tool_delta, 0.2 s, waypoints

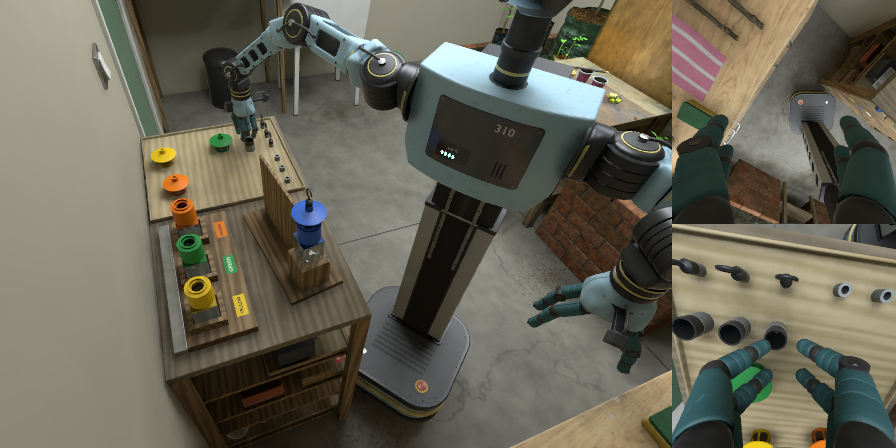R -260 802 1136, 0 100 -1, 49 -1 -87, 26, tips 18 -21 131, 19 21 131, -19 21 131, -19 -21 131. L 412 555 296, 0 100 0, -84 0 54, 112, tips 19 66 131, 19 -66 131, -19 -66 131, -19 66 131. Base. Camera 1708, 4 74 68, 100 -5 0

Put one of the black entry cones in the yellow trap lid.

R510487512501500501500t500499500i500500500m500500500r500500500 L500500500500500500500 B500500500
